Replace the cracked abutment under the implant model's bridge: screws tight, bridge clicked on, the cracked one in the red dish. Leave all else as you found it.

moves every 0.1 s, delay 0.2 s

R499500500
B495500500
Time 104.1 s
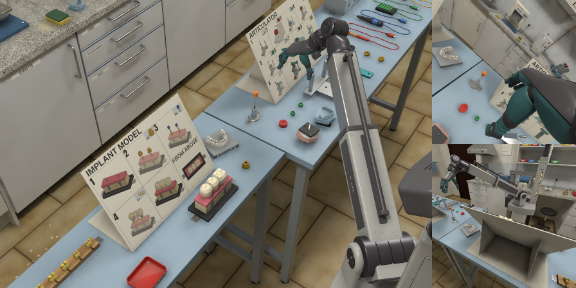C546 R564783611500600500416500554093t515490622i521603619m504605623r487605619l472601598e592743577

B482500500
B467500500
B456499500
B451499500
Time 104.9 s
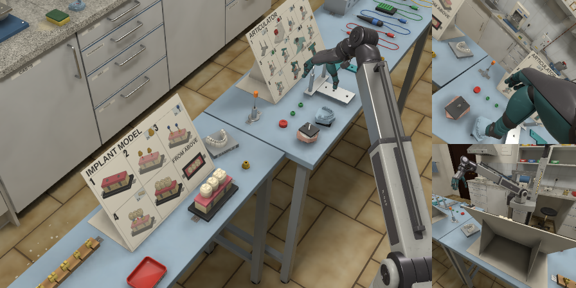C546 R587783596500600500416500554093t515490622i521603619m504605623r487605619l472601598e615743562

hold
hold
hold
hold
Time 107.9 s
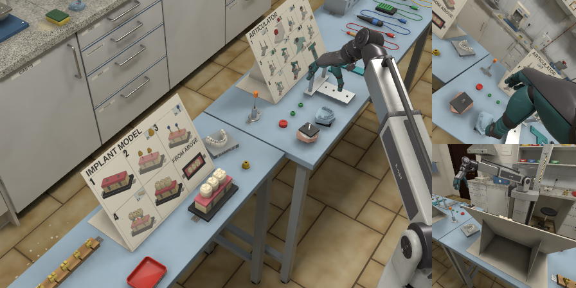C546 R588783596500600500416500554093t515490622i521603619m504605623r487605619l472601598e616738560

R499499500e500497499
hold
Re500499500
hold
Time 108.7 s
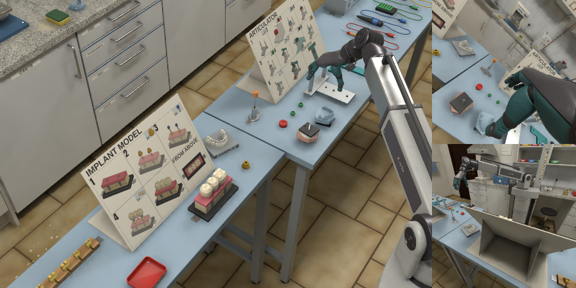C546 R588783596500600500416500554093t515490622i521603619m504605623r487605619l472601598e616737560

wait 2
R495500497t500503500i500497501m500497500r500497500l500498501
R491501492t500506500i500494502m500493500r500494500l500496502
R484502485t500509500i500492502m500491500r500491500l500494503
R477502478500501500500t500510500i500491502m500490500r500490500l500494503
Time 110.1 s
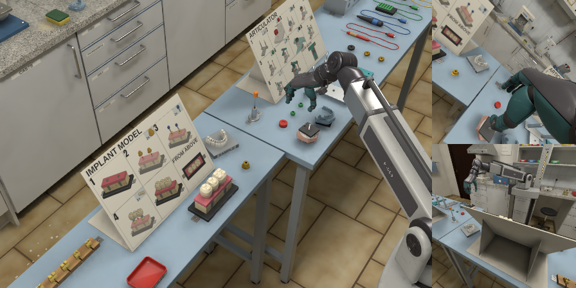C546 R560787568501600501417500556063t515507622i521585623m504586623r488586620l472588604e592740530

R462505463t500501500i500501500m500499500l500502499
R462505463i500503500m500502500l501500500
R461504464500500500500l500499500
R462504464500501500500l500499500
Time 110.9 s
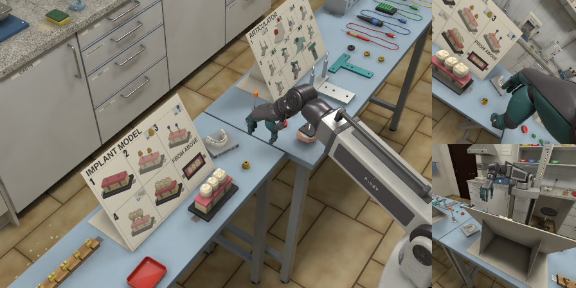C546 R527791535501600501419500558060t515510622i521585623m504585623r488586620l472586605e566744501

R463505464l500500501
R464504465l500502500
R468503470
R474503476
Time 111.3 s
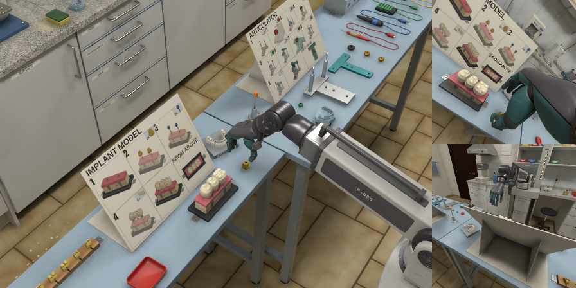C546 R511793518500600500419500559060t515510622i521585623m504585623r488586620l472585606e553746488

R483502484
R490501490500501500500
R495501496
hold
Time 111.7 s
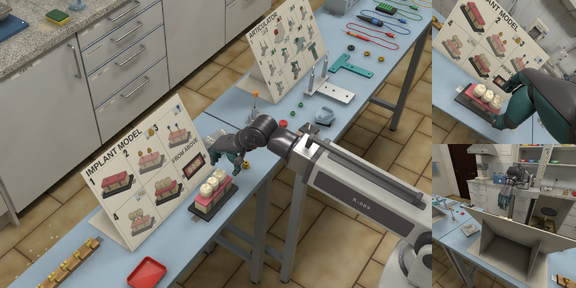C546 R501794509500600500419500559060t515510622i521585623m504585623r488586620l472587605e546746482

hold
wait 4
R500500502
hold
hold
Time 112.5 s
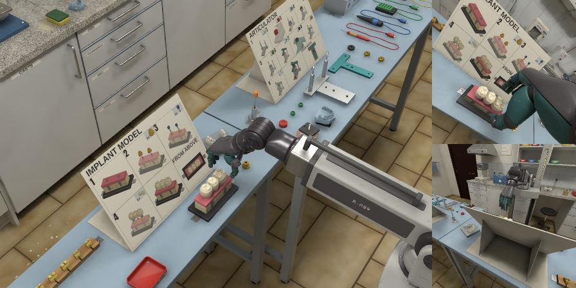C546 R501794508500600500420500560060t515510622i521585623m504585623r488586620l472587605e546746482

hold
R498504503500499500500
R495509505
R491516509499498500500
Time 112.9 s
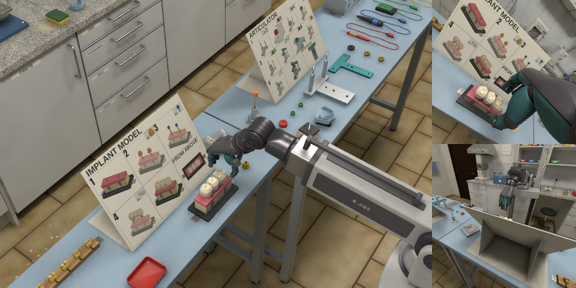C546 R500794509500600501419500559060t515510622i521585623m504585623r488586620l472587605e545747482

R487523512499497500500
R485530514500497500500
R486534514501497501500
R492532509
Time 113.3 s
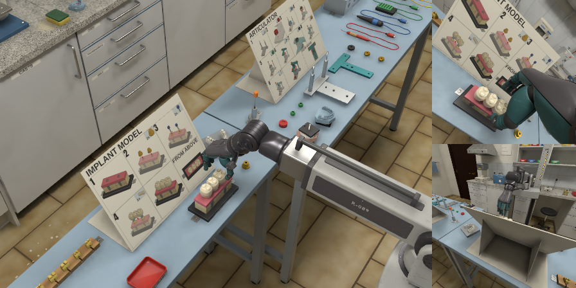C546 R495804513501600500417501556060t515510622i521585623m504585623r488586620l472587605e541755487

R497526503
R500518501500500500500
R500512501
R500506501
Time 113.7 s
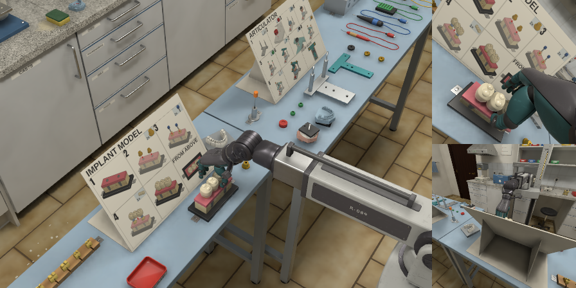C546 R493816515500600500416500554060t515510622i521585623m504585623r488586620l472587605e539764489

hold
hold
Rt500504500i500499500m500497500r500497500l500497501
Rt500508500i500495500m500493500r500494500l500494502
Rt500510500i500492500m500490500r500491500l500491502
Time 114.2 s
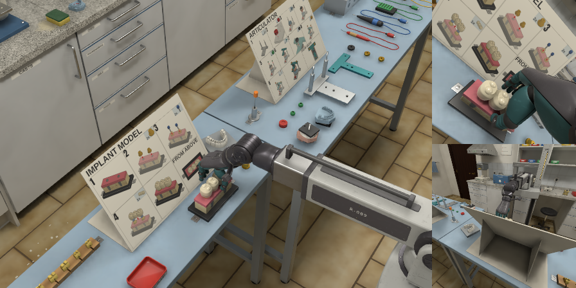C546 R493817515500600500416500555059t515511622i521585623m504585623r488585620l472586605e539765489

Rt500509500i500491500m500489500r500490500l500490502
Rt500499500i500492500m500489500r500489500l500489501
Rt500493500i500492500m500495500r500494500l501495500
Ri500492500m500495500r500494500l501496500
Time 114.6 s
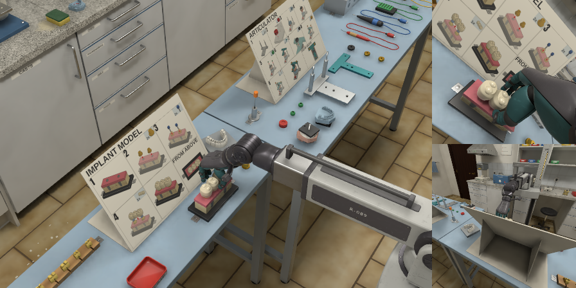C546 R493817515500600500416500555041t515517623i521575623m504571623r488573620l472574608e539765489

Rt500504499i500495499m500499500r500496500l500497500
Rt501519496i500491498m500496499
Rt500503500i500498500m500498500
Rt500504500i500499500m500499500r500498500l500498500
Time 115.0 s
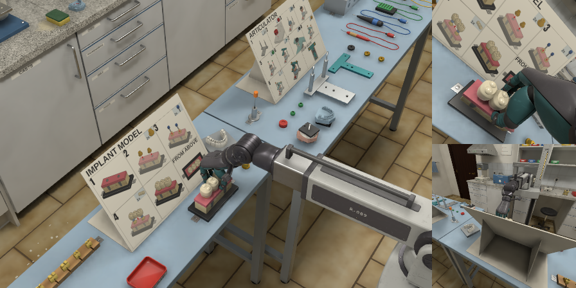C546 R493817515500600500416500555034t515518622i521565622m504567623r488567620l472569608e539765489

Rt501518496i499491498m500496499r500496500l500496500
Rt503532489i499484495m500492497
Rt504536486i499482494m500492496r500493498
Rt504538485i500481494m500490496r500492497l500499500
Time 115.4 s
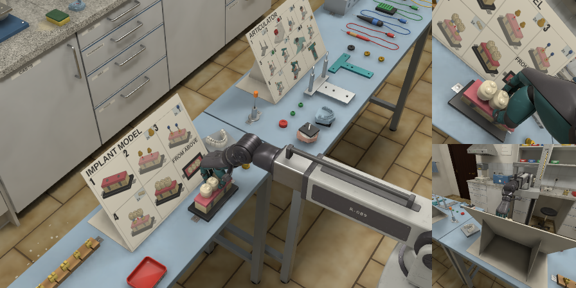C546 R493817515500600500416500554030t515519622i521564623m504564622r488565620l472565608e539765489

Ri500479494m501490497l500496500
Rr501493498
hold
Rt503535487i498480494r501494498
R499499501t502530490i498484496m500493498l501499500
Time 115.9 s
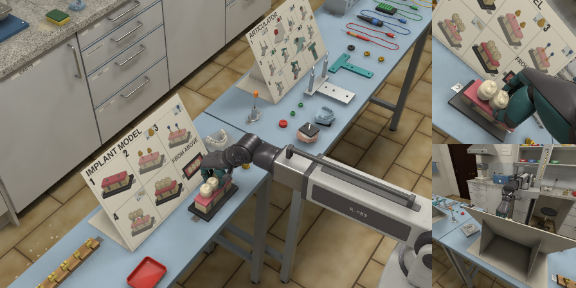C546 R493817515500600500416500554029t516520622i522564623m504563622r488565620l472561608e539765489

R500496501t501527492i499486496m500494498r500495499
R500492501t501523493i500488497m500495498r500496499
R500488501t500518496i500490498m500496499r500497499l500499500
R500483500t500516496i500491498m500497499
R499476499500499500500t500518495i499489497m500496498
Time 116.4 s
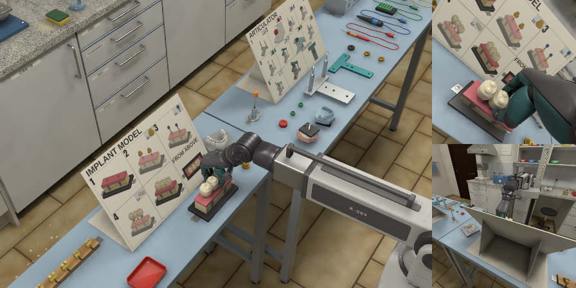C546 R493815515500600500416500554030t516519622i521565623m504564623r488564620l473561608e539763489

R493478490500497500500t500521494
R484488475500496500500t501527492i499485496m500494498
R477497464500495500500t502536487i500480494m501491497r500495499
R474500459499495500500t502537485i500479493m501490496
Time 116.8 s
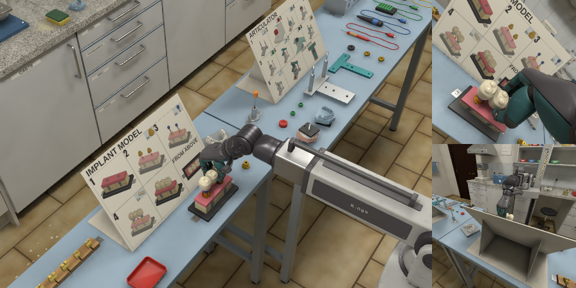C546 R491806511500600501415500552030t516519622i521565623m504564622r488564620l472561608e536756485

R473501457499495500500t502537485i499478493
R473501457500495500500i498479493r500494498
R474504458500495500500t501535487i498480494
R474508459499494500500t500531489i500482495m500492497l501500500
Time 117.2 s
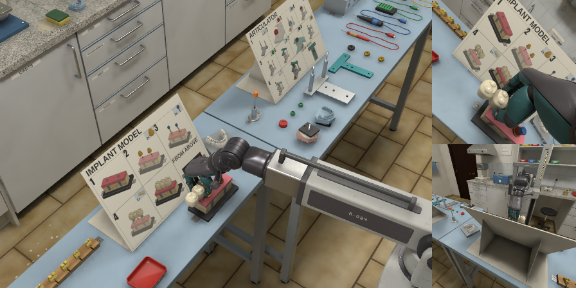C546 R480806493500600501411500546029t516520622i521564623m504563623r487564620l472561608e527756472

R478518467t500527491i500484496m500493497r501496499
R486532479499498501500t499523493i500487497m500494498r501497499
R494539490t498520494i500488497m500495498l499500500
R498536498t498517496i500489498r500497499
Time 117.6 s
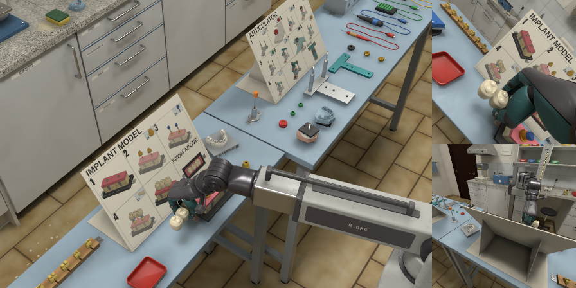C546 R470812477500600501408500540029t516520622i521565623m504564623r488564620l473561608e519763461

R500527501m500496499
R500517502t499524493i500487496m501494498l501499500
R501509502t501529491i500486496
R500503501t501531490i499485496m500493498
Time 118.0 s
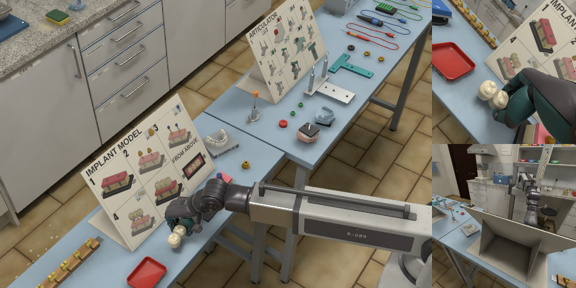C546 R469826475500600500408500539030t515518622i521564623m504563623r487564620l472561608e519774461

Rt502536486i499481494m500491496r500495499
Rt502538485i499479493
Rt502536486
Rt502534487i499481494m501492497
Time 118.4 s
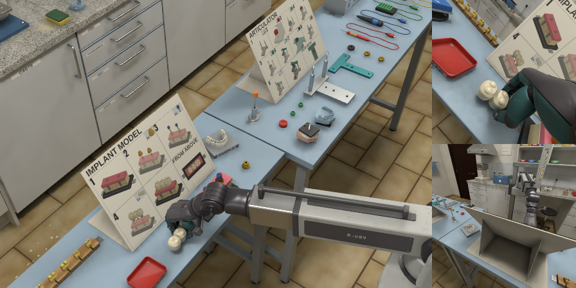C546 R469828475500600500408500539029t515519622i521564623m504563623r487564620l473561608e519774461

Rt501531489i499483495
R501501501t500527492i500485496m500494498
R501505501t500525493i500487497r501496499
R500509502t500523494m500495498
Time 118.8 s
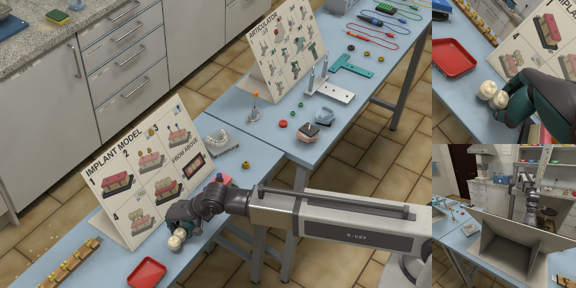C546 R469828475500600500408500539029t515519622i520564623m504563623r487564620l473561608e519775461

R500512502t499521494i499488497
R500511501t499520494i499489497r500497499
R500507501t500522494
R500504501t501529491i500484496m501493498r500496499
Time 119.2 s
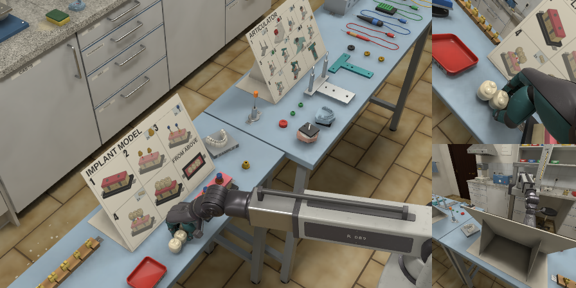C546 R469832475500600500408500539030t515519622i521564623m504563623r488564620l473561608e519778461

R500502501t502536487i500480494m501491497r500495499
Rt502538485i499479493m501490496
Rt502536486i499480494m500491496
Rt502535487i499481494r501494498
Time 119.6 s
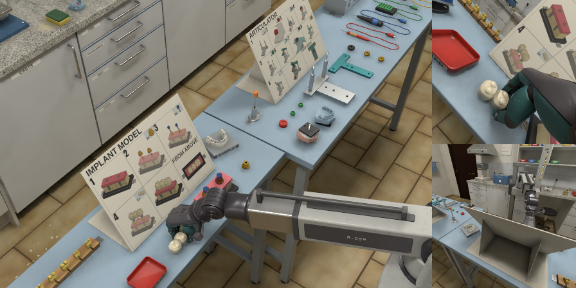C546 R469834475500600500408500539029t515519622i521564623m504563623r487564620l473561608e519779461

Rt500518496i500490498m500496499r500497499
Rt500499500i500499500m501500500r499500500l501500500
Ri501500500m501500500r500501500l500501500
Ri500501500m500501500
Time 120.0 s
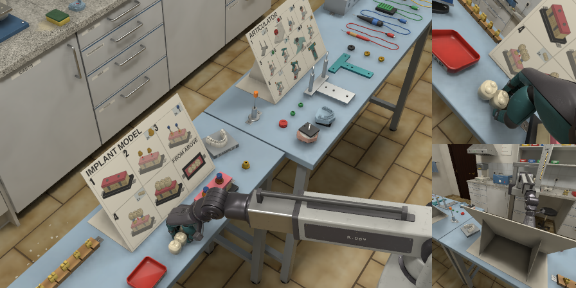C546 R469834475500600500408500539031t515518622i521565623m504564623r487564620l473561608e519779461

Rt500501500m500501500r500502500l500502500
Rt500500499i500501500m500502500r500502500l500502500
Rt500496500i500505500m500505500r500505500l501505500
Rt500494500i500511500m500512500r500511500l500510500
Rt500494500i500513500m500514500r500512500l500514499
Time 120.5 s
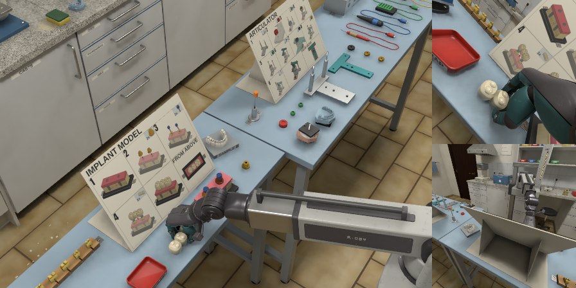C546 R469834475500600500408500539036t515516622i521567623m504567623r487568620l473564608e519779461

Rt500495500i500512500m500512500r500512499l499517498
Rt500498500
Rt500501500
R500498501t500502500
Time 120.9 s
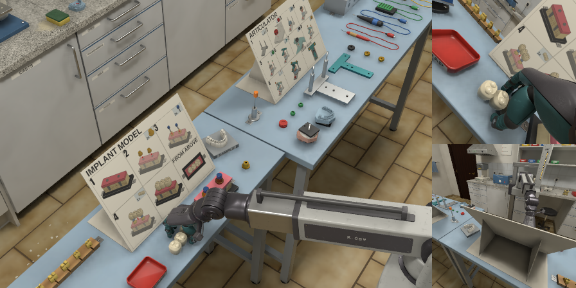C546 R469834475500600500408500539058t515509622i521582623m504582623r487582619l473583606e519779461

R500494501t500502500
R500486501
R500477501
R500472501
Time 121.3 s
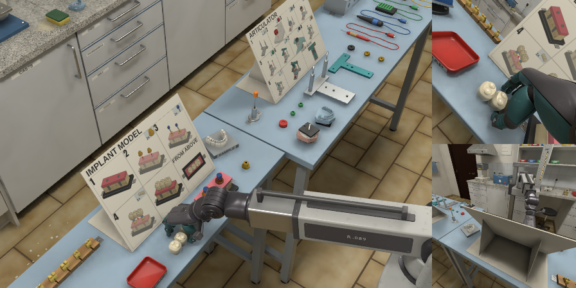C546 R469831475500600500408500539056t515512622i521583623m504583623r487583619l472584606e519777461

R501471501
R500475501
R500483501
R500492501
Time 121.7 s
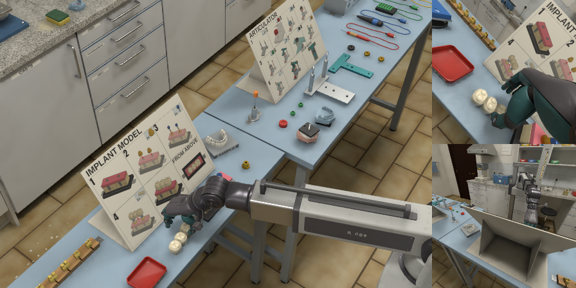C546 R469819475500600500408500539056t515512622i521583623m504583623r487583619l472584606e519767461

hold
R500499501
hold
hold
Ri500501500m500501500
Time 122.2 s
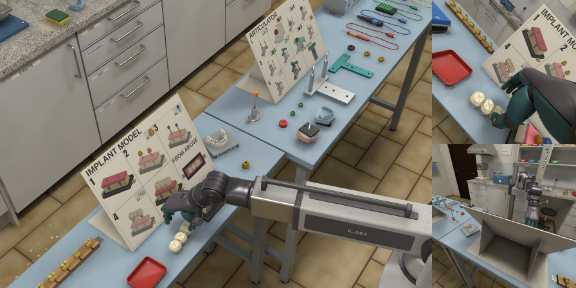C546 R469817475500600500408500539056t515512622i521583623m504583623r487583619l472584606e519765461

Rt500495501i501506499m500504500r500495500l500499500
Rt500487501i502513498m501511501r501480496l502486501
Rt500482500i502517496m502517500r502458477l505464493
Rt500484499i502514496m502517499r503459468l508455476
Ri501508498m501511499r503473470l507466467
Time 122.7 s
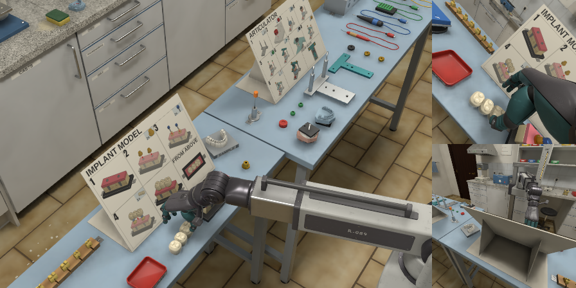C546 R469817475500600500408500539080t515500623i523596621m505594624r488559613l474567606e519765461

Rr501489480l504485474
Rm500502500r501496491l502496489
Rr500499495
R500499502t500504500i500497501m500496500l502500497
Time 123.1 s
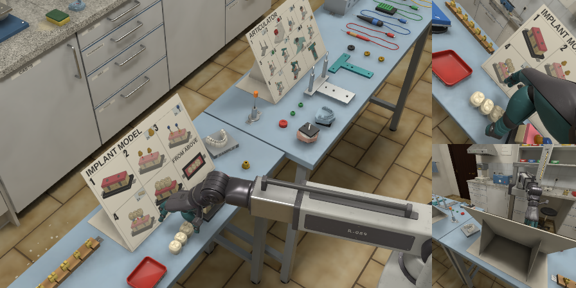C546 R469817475500600500408500539093t515490622i524604619m506605623r491532581l481533574e519765461

R501498503500502500500t500508500i500494502m500492500r500499498
R502495505500506500500t500510500i500491503m500490500l501500498
R504492507500510500500t500510500i500490503m500490500
R506489510500513500500t500510500i500490502m500489500r500500499
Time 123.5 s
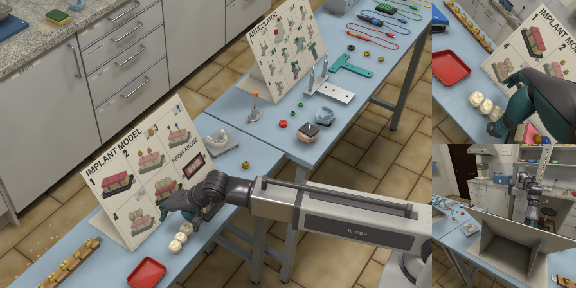C546 R469816476500600500410500543085t515498622i524598621m506597623r491531579l482532571e520764460

R507486512500515500500t500511500i500490501m500489500
R508485513500517500500t500510500i500489501m500489500
R509487513500518499500t500507500i500489500m500489500
R509489515500519499500t500505500i500489500m500489500
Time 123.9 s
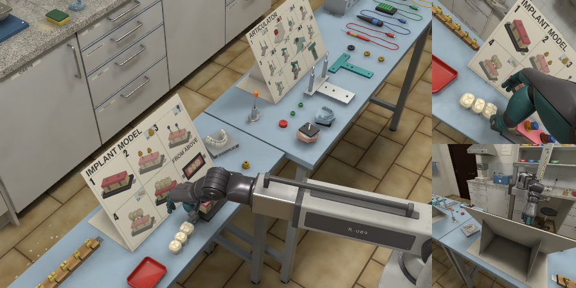C546 R472810480499600500422499562058t515511622i524584623m506583623r491531578l481532571e520760459

R509491516500519500500t500505500i500492500m500495500
R510494517500518500500t500506500i500495500m500495500
R511497518500518499500t500508500i500496500m500496500
R512498518500518499500t499500500m500499500
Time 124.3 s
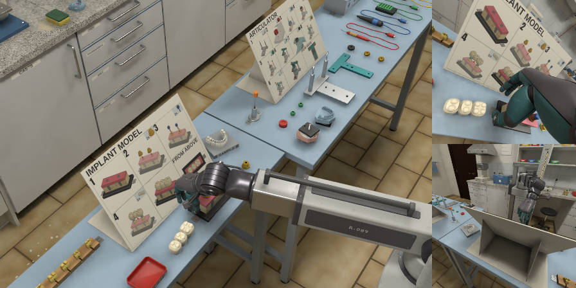C546 R476806487499600500442500581041t515518622i524573623m506574623r491531578l481532571e519756460

R512499518500518500500t500507498i500493499m500493498r500499498l501500499
R512500519500519500500t500501500i500499500m500499500r500500499l501500500
R512500520500519499500t500504500i500501500
R512500520500518499500t501511498i499496499m500496499r500500498l501500499
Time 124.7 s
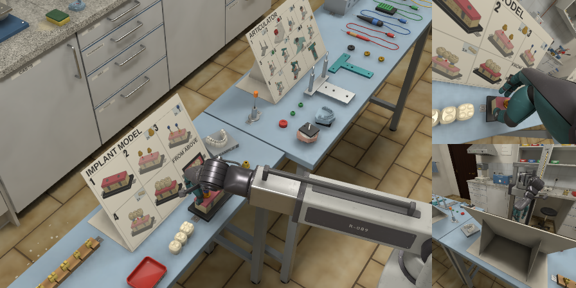C546 R482805494499600500467500594029t515524621i524567623m506568622r491531578l482532570e518756463

R512500519500518499500t500502500i500501500m500501500r500500501l501500500
R512500518500518499500r500500501
R511500519500518500500
R511500519500518500500
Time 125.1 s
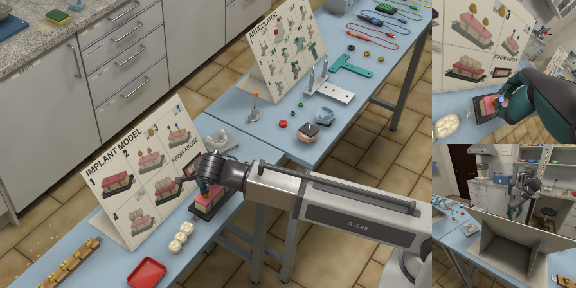C546 R487805502500600499494501600027t515527621i523569623m506569622r491531578l482532570e516755467

R512500519500518499500r500500499
R512499519500518499500
R512499519500518499500
R512500519500518500500
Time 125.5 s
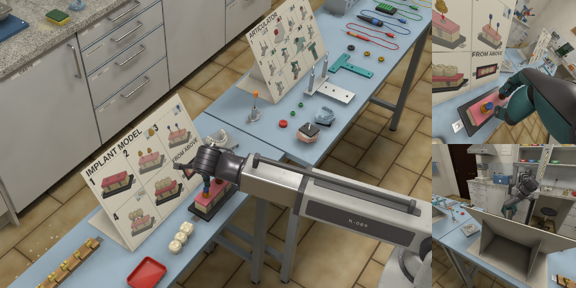C546 R492805510500600499522501598029t515526622i524570623m506570623r491531578l482532570e513755474

R511500519500518500500
R510501517500516499500
R508503513500514499500
R506506509500510500500
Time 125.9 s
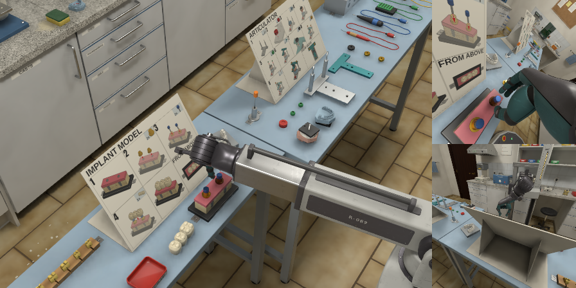C546 R497805518500600500547501588029t515526622i524570623m506570623r491531578l482532570e510755482

R503509506
R501508503
hold
hold
